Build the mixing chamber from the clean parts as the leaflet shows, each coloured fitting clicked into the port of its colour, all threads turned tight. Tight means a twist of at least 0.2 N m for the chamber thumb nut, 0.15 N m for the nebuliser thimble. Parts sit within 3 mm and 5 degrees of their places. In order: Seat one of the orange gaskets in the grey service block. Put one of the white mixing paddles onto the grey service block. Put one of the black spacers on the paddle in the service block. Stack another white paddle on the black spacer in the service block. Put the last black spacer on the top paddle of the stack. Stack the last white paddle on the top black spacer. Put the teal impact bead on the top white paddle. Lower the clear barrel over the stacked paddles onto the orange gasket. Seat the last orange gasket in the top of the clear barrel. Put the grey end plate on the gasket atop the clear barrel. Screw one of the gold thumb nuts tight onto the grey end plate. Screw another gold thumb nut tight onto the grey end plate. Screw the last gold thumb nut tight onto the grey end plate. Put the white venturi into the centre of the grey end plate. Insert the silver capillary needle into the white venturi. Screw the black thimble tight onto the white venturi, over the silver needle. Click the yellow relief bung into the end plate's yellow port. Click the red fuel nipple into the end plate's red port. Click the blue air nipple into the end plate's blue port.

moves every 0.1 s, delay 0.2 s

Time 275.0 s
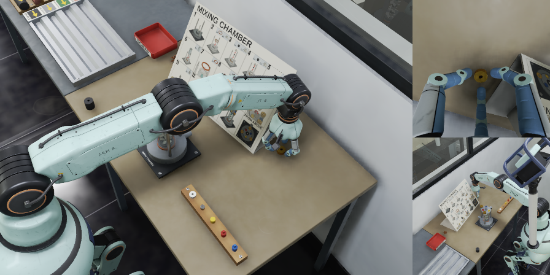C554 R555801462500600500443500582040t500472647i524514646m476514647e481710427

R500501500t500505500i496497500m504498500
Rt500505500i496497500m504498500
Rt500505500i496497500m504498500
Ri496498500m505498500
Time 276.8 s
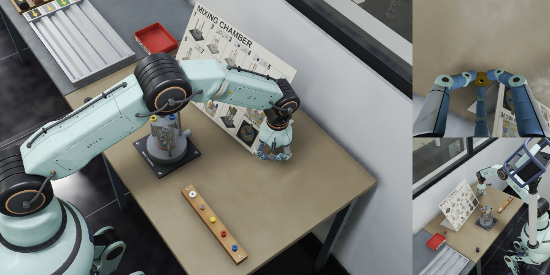C554 R543789448501600500423500564022t500482646i517509646m484510646e474681420

R447468490499473502500
R445468493499472501500
R446470496500472501500
R445471500500473502500
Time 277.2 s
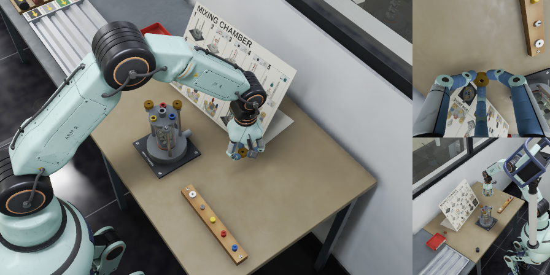C554 R521774441501600500404501529022t500482646i517509646m484510646e457657415

R444472503499473501500
R444474508499474501500
R444476513500475501500
R447482522500477501500m509493495
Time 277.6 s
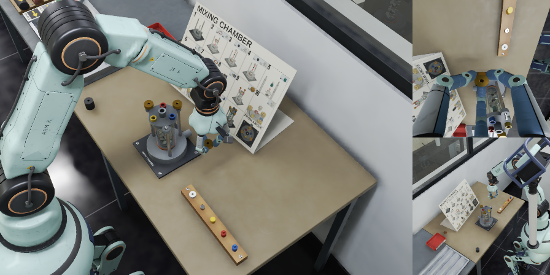C554 R496762440501600500401501488022t500482646i517509646m484510646e437641410

R455489529499480502500
R471497529499485502500
R485504525500490501500
R496505515
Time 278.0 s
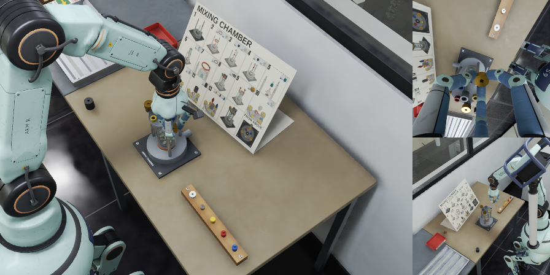C554 R474754448501600500411501455022t500482646i517509646m483509646e422634406

hold
R500499501
hold
R500501500
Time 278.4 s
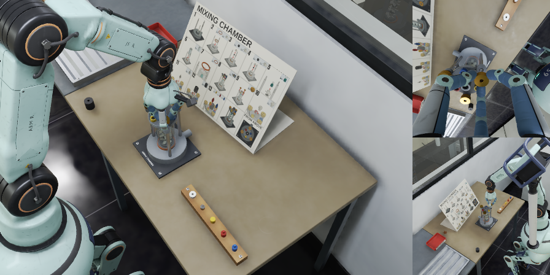C554 R470755455501600499415500447022t500482646i517509646m483509646e423635409

R502505500
R502508499501500501500
R502508499
R500507500500500500500
